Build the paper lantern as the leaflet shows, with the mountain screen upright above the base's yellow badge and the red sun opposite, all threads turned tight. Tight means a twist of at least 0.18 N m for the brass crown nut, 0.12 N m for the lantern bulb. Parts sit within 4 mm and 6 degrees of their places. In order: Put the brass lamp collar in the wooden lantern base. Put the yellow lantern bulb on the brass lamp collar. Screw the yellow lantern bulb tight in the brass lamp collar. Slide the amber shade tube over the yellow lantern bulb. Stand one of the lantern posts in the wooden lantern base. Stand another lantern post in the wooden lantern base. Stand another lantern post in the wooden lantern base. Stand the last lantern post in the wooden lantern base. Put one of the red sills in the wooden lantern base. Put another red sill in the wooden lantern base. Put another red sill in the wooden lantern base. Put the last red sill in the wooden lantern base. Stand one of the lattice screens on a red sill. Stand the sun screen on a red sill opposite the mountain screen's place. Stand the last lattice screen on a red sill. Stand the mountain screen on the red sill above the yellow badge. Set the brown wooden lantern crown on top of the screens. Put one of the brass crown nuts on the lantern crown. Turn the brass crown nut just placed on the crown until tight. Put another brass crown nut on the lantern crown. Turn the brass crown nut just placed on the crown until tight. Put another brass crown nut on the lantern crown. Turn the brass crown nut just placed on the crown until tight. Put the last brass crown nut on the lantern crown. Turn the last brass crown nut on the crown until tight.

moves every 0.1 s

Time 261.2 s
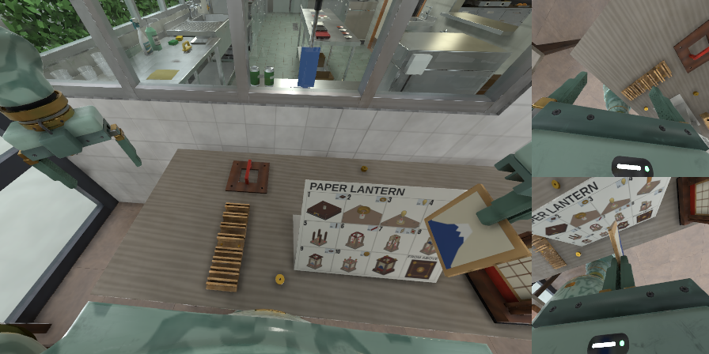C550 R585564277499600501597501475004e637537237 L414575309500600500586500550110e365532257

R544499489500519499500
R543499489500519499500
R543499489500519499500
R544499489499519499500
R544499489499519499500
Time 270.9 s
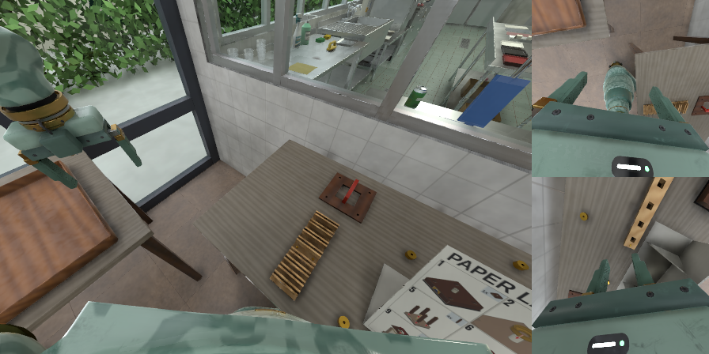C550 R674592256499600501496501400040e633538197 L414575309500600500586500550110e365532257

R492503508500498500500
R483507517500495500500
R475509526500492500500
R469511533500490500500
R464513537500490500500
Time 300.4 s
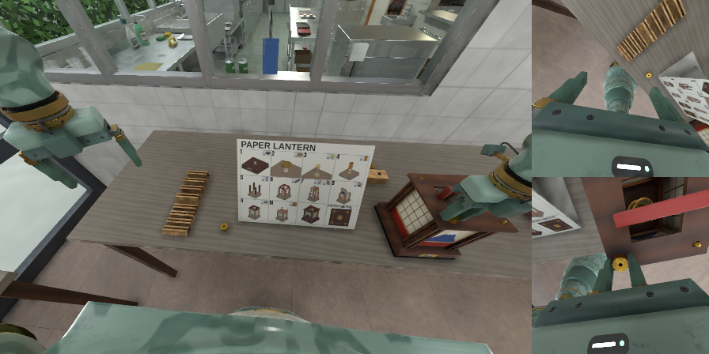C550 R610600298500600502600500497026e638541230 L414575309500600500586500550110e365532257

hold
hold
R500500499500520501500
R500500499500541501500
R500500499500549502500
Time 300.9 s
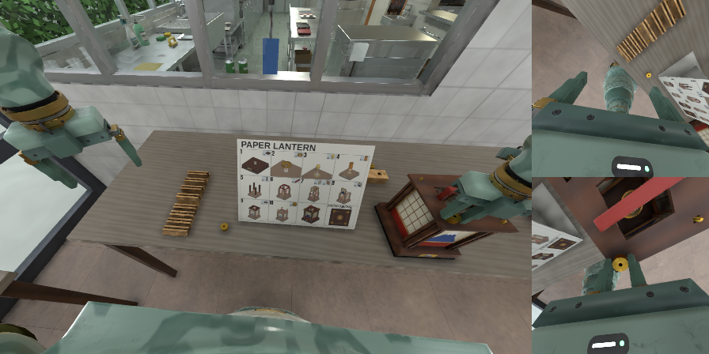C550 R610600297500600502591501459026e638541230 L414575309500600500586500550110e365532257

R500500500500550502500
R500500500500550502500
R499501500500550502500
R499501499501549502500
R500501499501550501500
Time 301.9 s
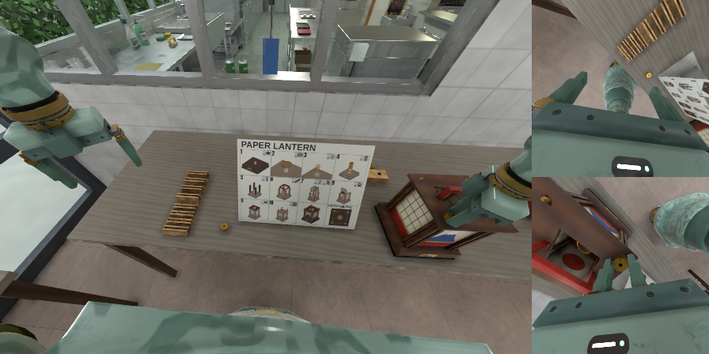C550 R610600297500600502433501426026e638541229 L414575309500600500586500550110e365532257

R500500500500550501500
R499500500500550501500
R499501500500546502500
R499500500500529501500
hold
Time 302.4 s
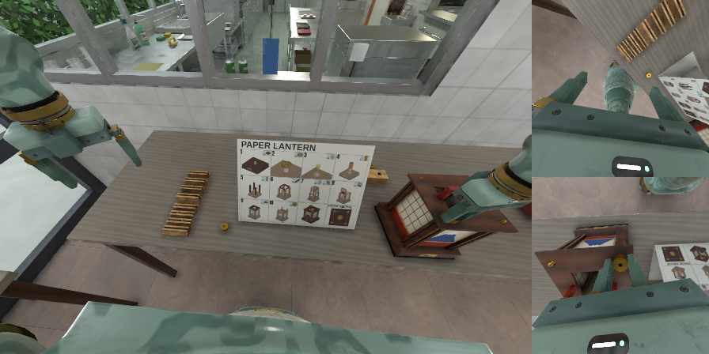C550 R610600297500600502401500490026e638542230 L414575309500600500586500550110e365532257

hold
R500500499501500501500
hold
R500500500500500500500
hold
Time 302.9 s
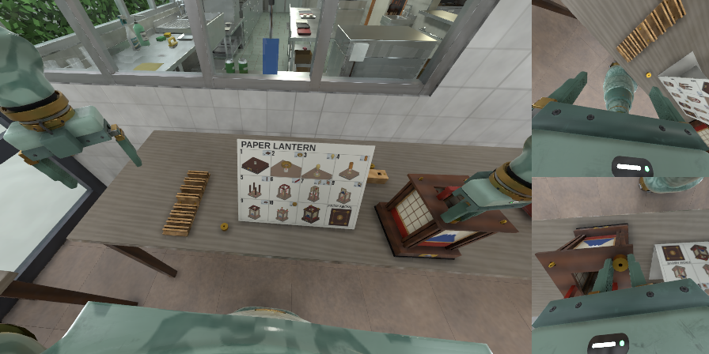C550 R610600297500600502401500490026e638542229 L414575309500600500586500550110e365532257

hold
R500500500500478500510
R500500500500456499509
R500500499500449499500
R499500499500449499500
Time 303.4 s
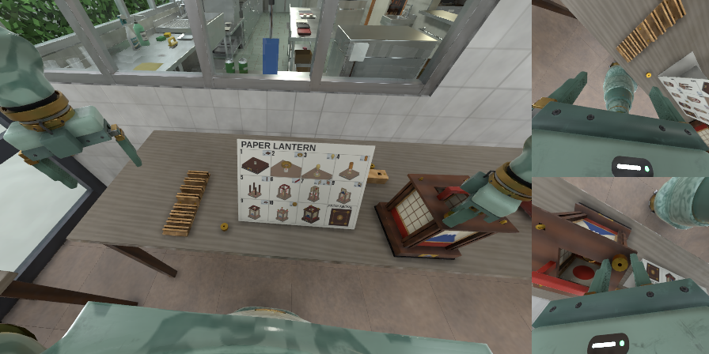C550 R610600297499600502425501434035e638542229 L414575309500600500586500550110e365532257

R500500500500449499500
R500499500500448499500
R500499500500448499500
R500499500500448498500
R500500500500448498500
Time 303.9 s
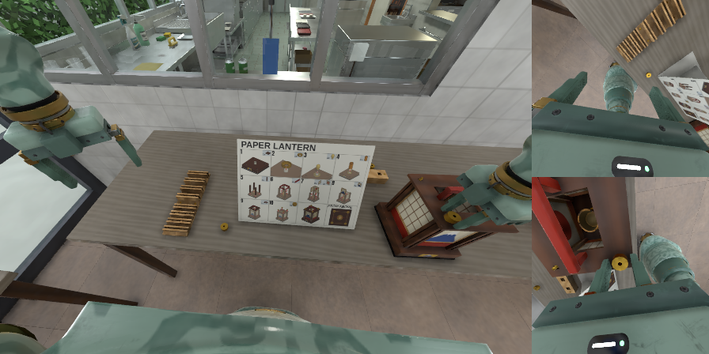C550 R610600297500600502513502401035e638542229 L414575309500600500586500550110e365532257

R500500500500448499500
R500500500500448499500
R500499500500448499500
R500499500500448499500
R500499500500449499500
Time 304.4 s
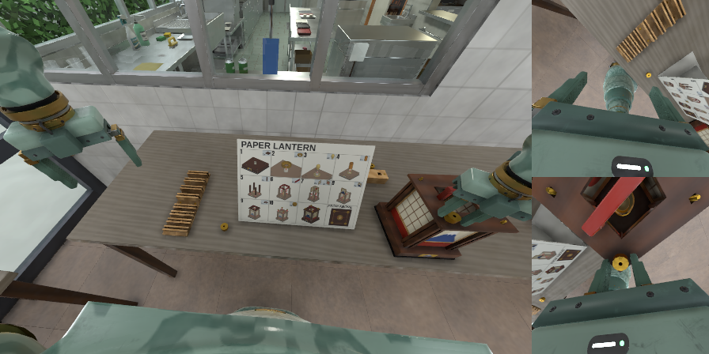C550 R610600297500600502590501456035e638542230 L414575309500600500586500550110e365532257

R500500500500448499500
R500500500500448499500
R500500499500448499500
R500500499500448499500
R500499500500448499500
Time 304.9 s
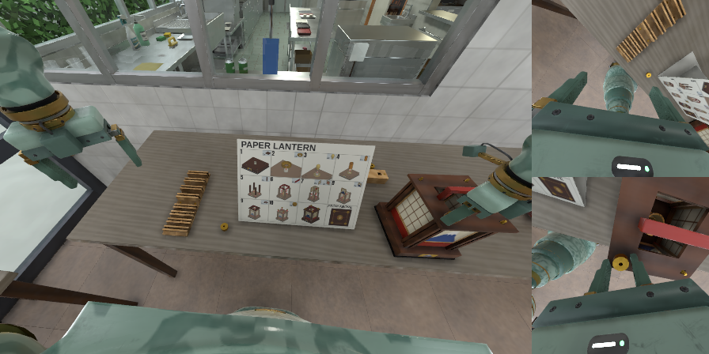C550 R610600297500600502586499550035e638542229 L414575309500600500586500550110e365532257

R500499500500448499500
R500500500500448499500
R500500499500448499500
R500499499500449499500
R500499500500449499500
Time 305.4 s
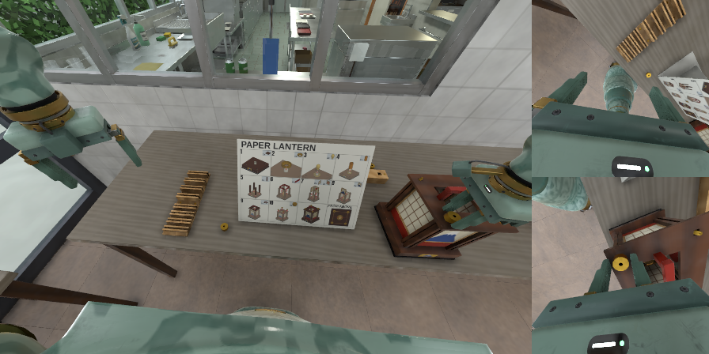C550 R610600297500600502506498600035e638542229 L414575309500600500586500550110e365532257

R500500500500448499500
R500500500500448499500
R500500499500448499500
R500500499500448499500
R500500500500448499500
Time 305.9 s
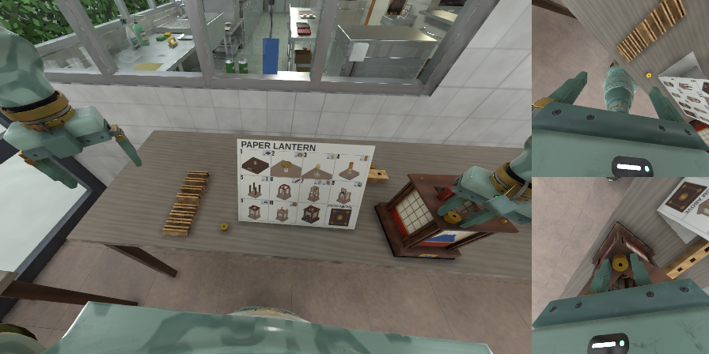C550 R610600297499600502420498560035e638542229 L414575309500600500586500550110e365532257

R500499500500452498500e500496501 Le501500500
R500499500500470499500
R500499500500490500500
hold
R500500500
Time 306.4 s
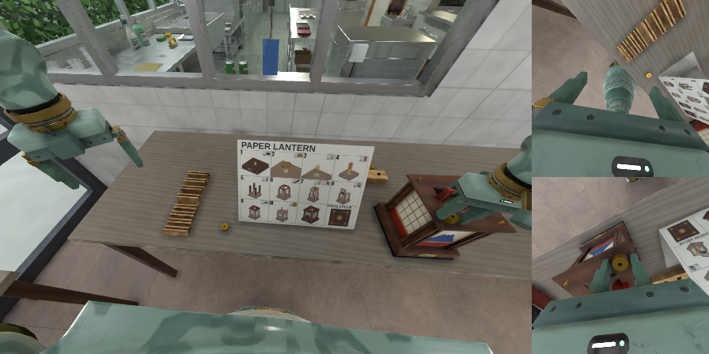C550 R610601298499600502404499527035e638542230 L414576309500600500586500550110e365533257

R500500500500500500482
hold
hold
hold
R500499499500504500492
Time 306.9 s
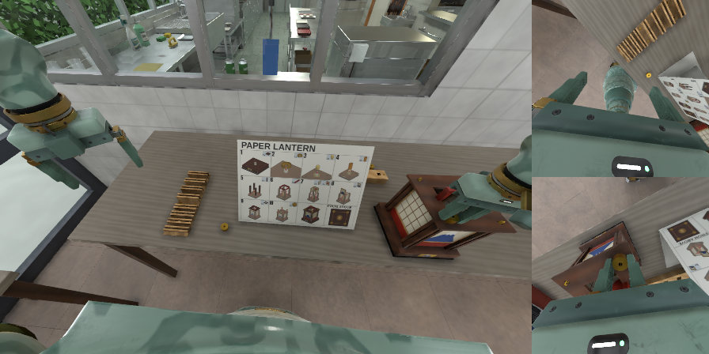C550 R610601298499600502404499528025e638542230 L414576309500600500586500550110e365533257

R500500499500522500500
R500500500500541501500
R499500500500550501500
R499500500500552501500
R499500500500551502500
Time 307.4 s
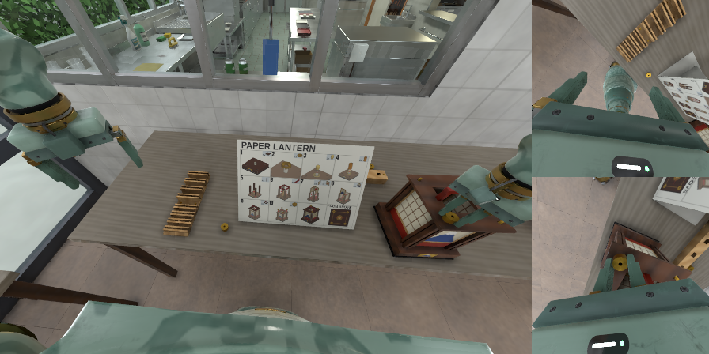C550 R610601298500600502454499589025e638542230 L414576309500600500586500550110e365533257

R500500500501552502500
R500500499501552502500
R500500500501552501500
R499500500500552501500
R499500500501551502500
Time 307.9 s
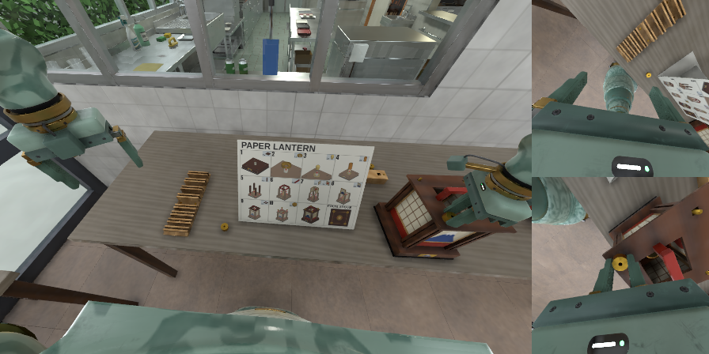C550 R610601298500600501548499588025e638543230 L414576309500600500586500550110e365533257

R500500500501552502500
R500500500500552501500
R500500500500551501500
R500500500500552502500
R499500500501552502500
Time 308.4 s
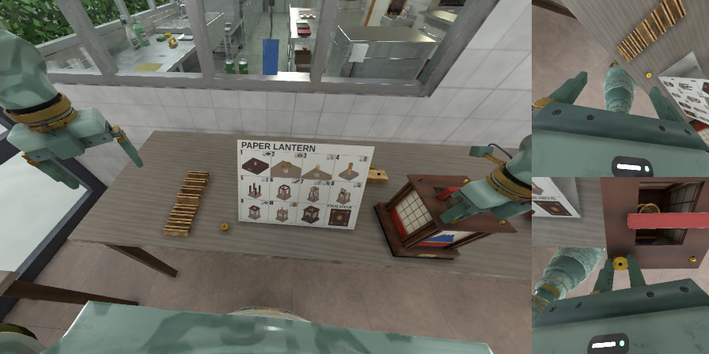C550 R610601298500600502600500509025e638543230 L414576309500600500586500550110e365533257

R499500500501552501500
R500500500500552502500
R500500500500552502500
R499500500500552502500
R499500500501552502500
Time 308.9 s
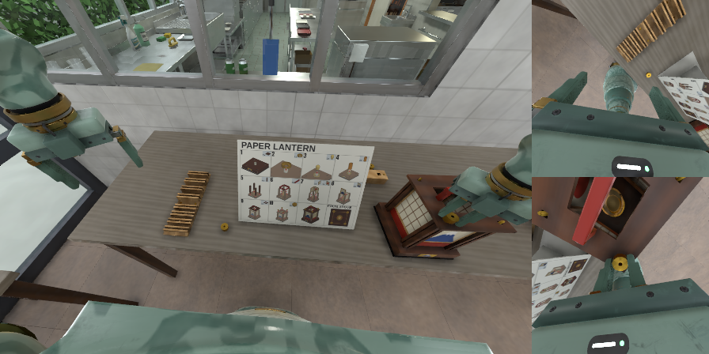C550 R610601298500600501562501422025e638543230 L414576309500600500586500550110e365533257

R500500500501552502500
R500500500501552502500
R499500500501552501500
R499500500501551501500
R500500500501551502500
